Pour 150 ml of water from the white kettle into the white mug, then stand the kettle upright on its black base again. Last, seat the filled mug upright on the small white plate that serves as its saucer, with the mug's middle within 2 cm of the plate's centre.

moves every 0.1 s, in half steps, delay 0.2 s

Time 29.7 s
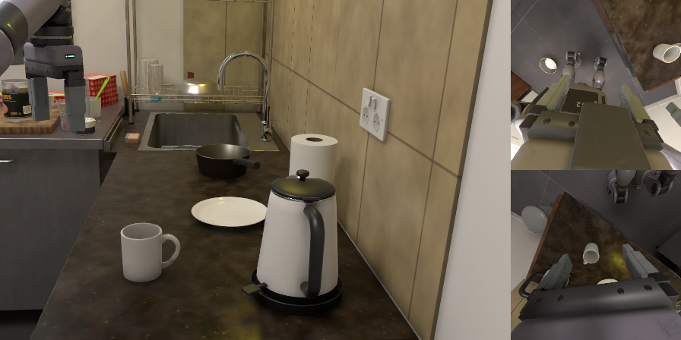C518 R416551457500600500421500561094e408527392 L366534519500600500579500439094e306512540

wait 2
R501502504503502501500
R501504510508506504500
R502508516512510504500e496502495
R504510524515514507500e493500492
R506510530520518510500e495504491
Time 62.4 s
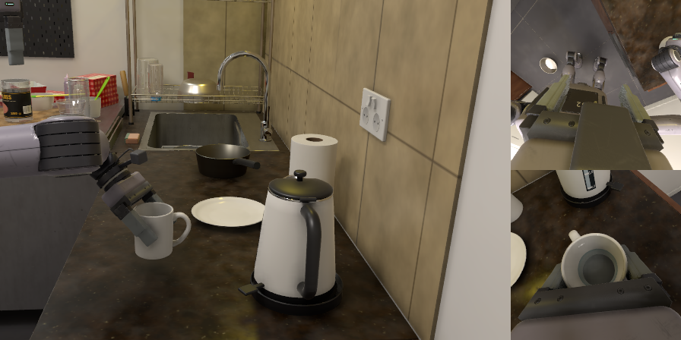C518 R459611487569571484478500403082e433550429 L367534519500600500579500439094e306512540

R548496593500472500500
R547496596502472499500
R547498596502472499500e496500554
R546496594500470500500e493498553
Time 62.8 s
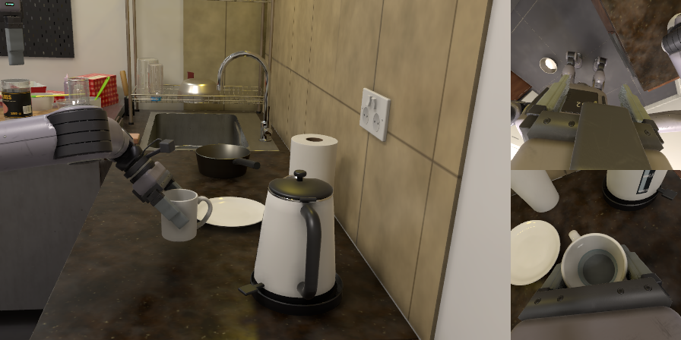C518 R468611506570571496496499400082e433550438 L367534519500600500579500439094e306512540

R545496590500472500500e492504556
R542494589502474499500e491510552
R541496587500474500500e488514557
R541496585499474498500e485518558
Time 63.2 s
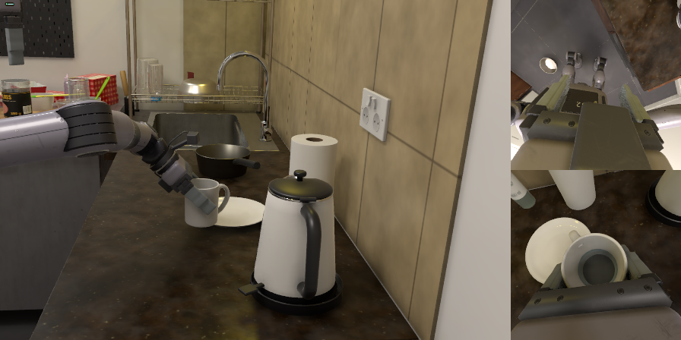C518 R478610526569571511516500401082e431550450 L367534519500600500579500439094e306512540

R538496582501474497500e483522559
R534502571502478499500e482528557
R528506560500482500500e479532554
R517514536500488500500e484522538
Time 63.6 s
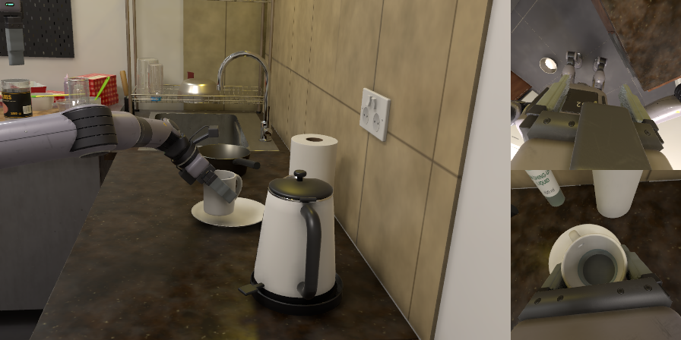C518 R487610544566571524535500406082e428555463 L367534519500600500579500439094e306512540

R506518517e491516516
R501514504e497510503
R500508500
R500502500
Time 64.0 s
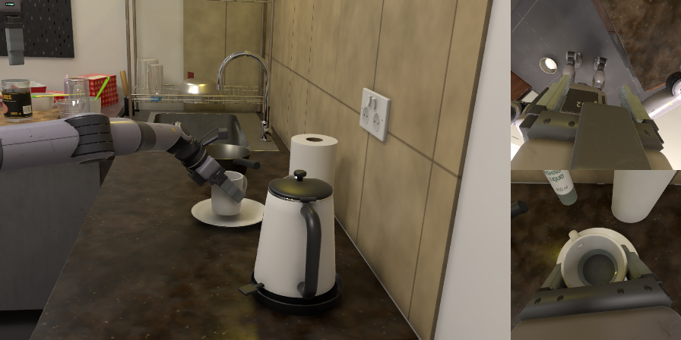C518 R490614551564571529541500409082e424560472 L367534519500600500579500439094e306512540

hold
hold
hold
R500500500
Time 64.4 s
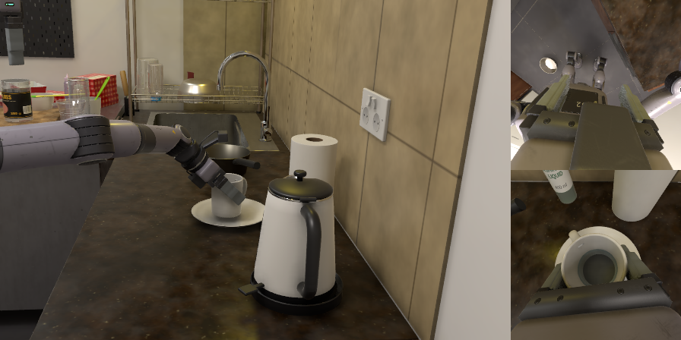C518 R490615552564571529541500409082e424561472 L367534519500600500579500439094e306512540

R502504499
R503506501
R505506502
R503506503
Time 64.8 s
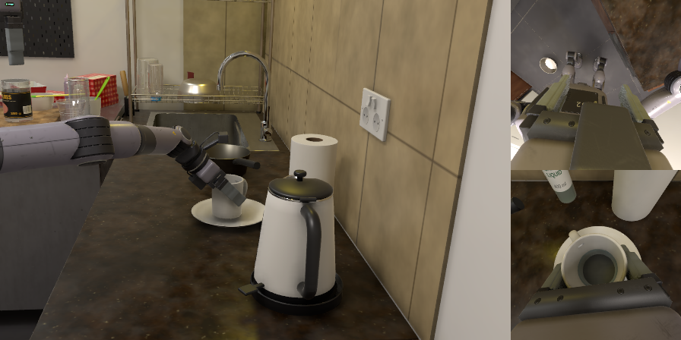C518 R491616551564571529541500409082e424562472 L367534519500600500579500439094e306512540

R500506500
R499508498
R499508498
R500498500
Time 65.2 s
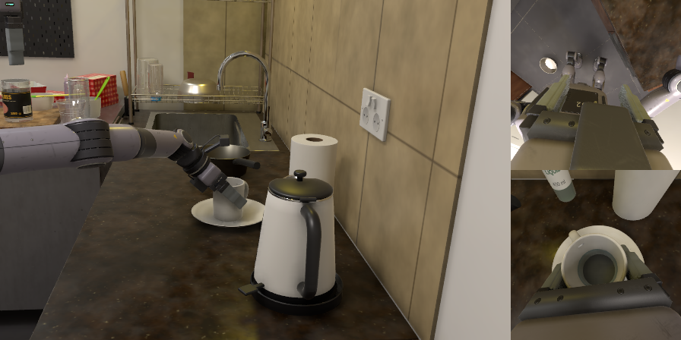C518 R491618552565571529541500409082e423563473 L366534519500600500579500439094e306512540

hold
hold
hold
hold
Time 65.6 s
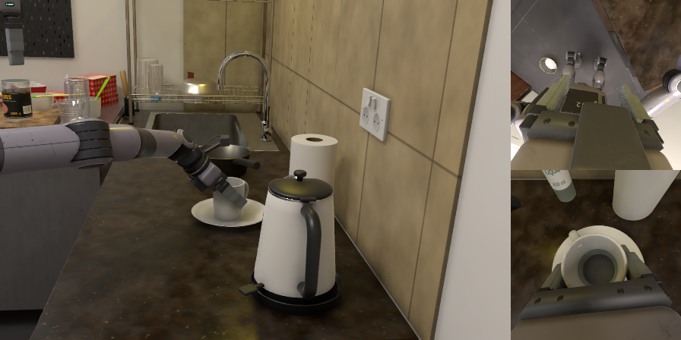C518 R491618552564571529541500409082e423563474 L367534519500600500579500439094e306512540

hold
R499500498500500500514
hold
hold
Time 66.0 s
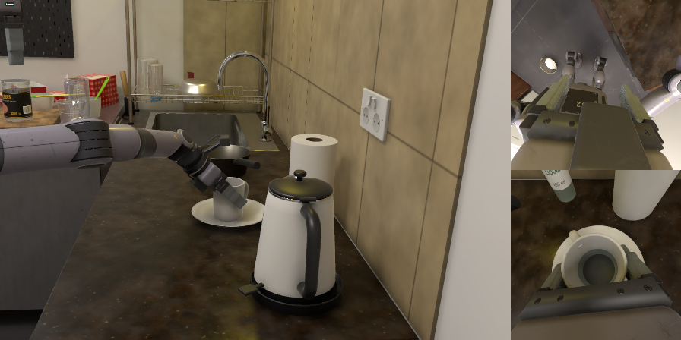C518 R491618552564571529541500409082e423564474 L367534519500600500579500439094e306512540

hold
hold
hold
R498498501
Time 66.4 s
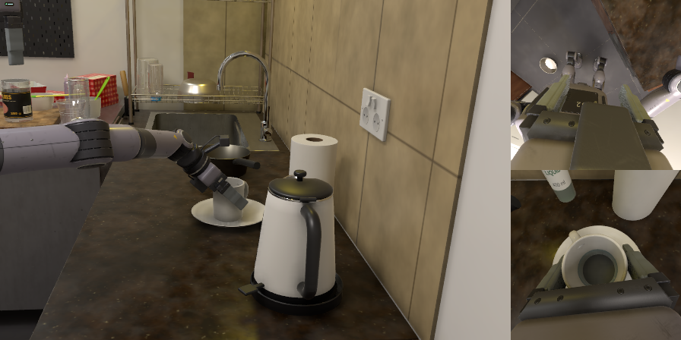C518 R491618552565571529541500409094e424563473 L366534519500600500579500439094e306512540

R493490498
R485480493
R472464487
R460450482
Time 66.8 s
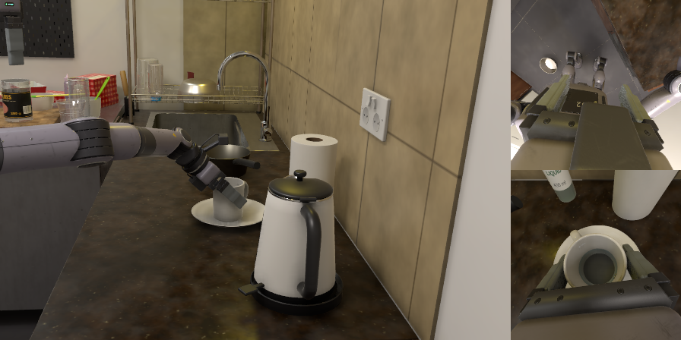C518 R490616551564571529541500409094e424563473 L366534519500600500579500439094e306512540

R452436479
R451428477
R452420479500500500500e503444461
R455416480
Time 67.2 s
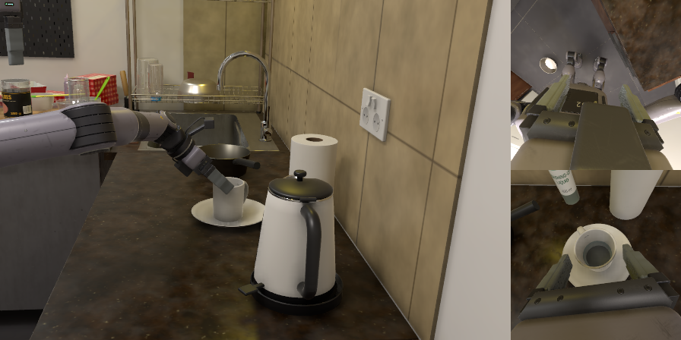C518 R481604547565571529541500409094e428554464 L366534519500600500579500439094e306512540

R462424482
R472438487
R480456492
R488474496
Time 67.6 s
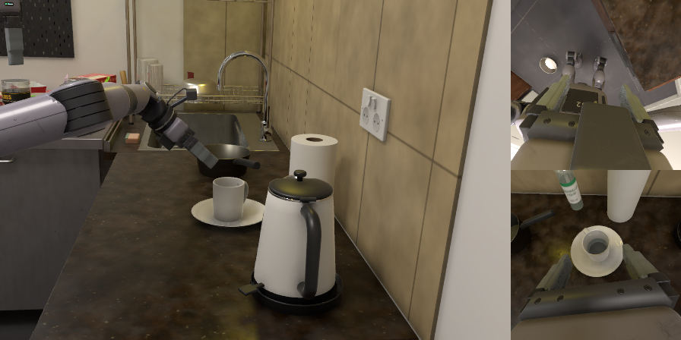C518 R472587543565570530541500409094e428543456 L366534519500600500579500439094e306512540

hold
R500498500
R500500500
hold
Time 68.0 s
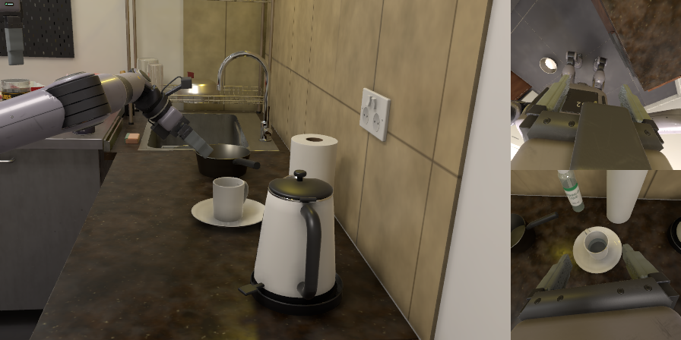C518 R470582542564571529541500409094e428540454 L366534519500600500579500439094e306512540

hold
hold
hold
hold
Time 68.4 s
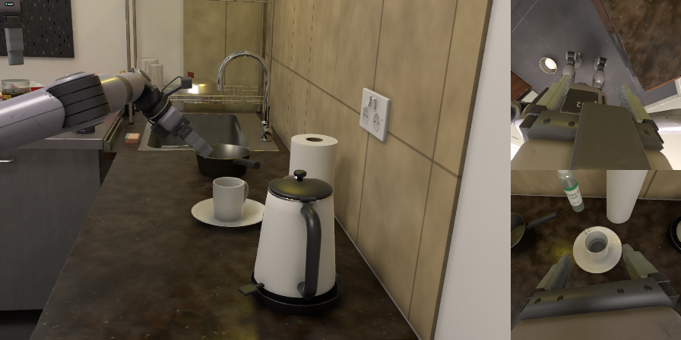C518 R470582542564571529541500409094e428540454 L366534519500600500579500439094e306512540

hold
hold
hold
hold
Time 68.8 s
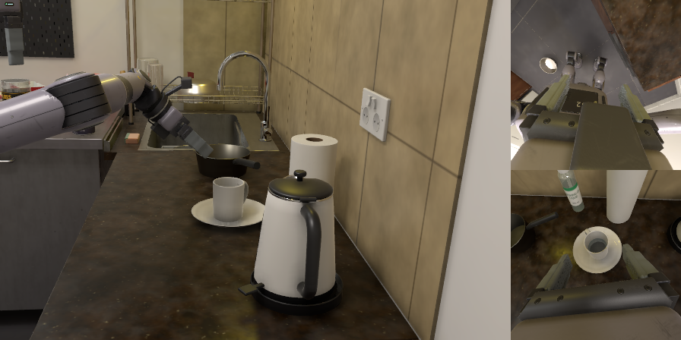C518 R470582542564571529541500409094e428540454 L366534519500600500579500439094e306512540

hold
hold
hold
hold
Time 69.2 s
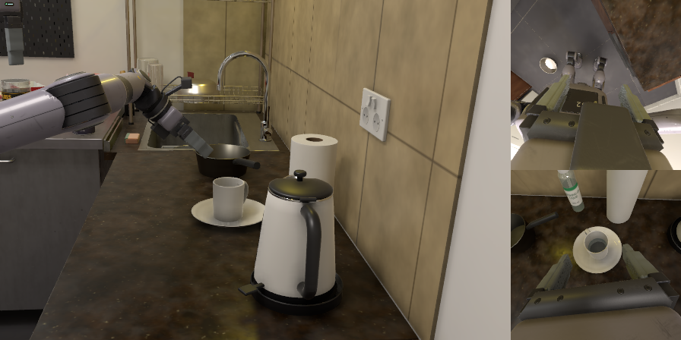C518 R469582542564571529541500409094e428540454 L366534519500600500579500439094e306512540

hold
hold
hold
hold
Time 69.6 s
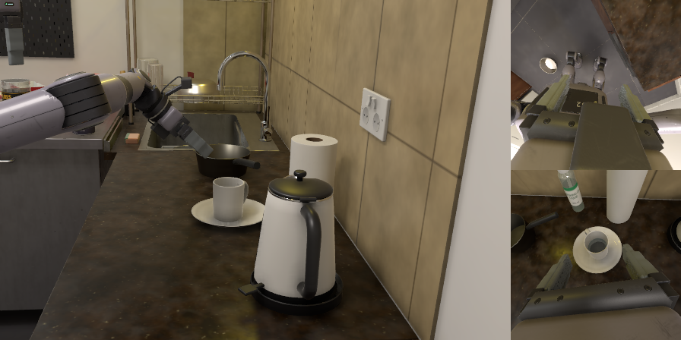C518 R469582542564571529541500409094e428540454 L366534519500600500579500439094e306512540

done
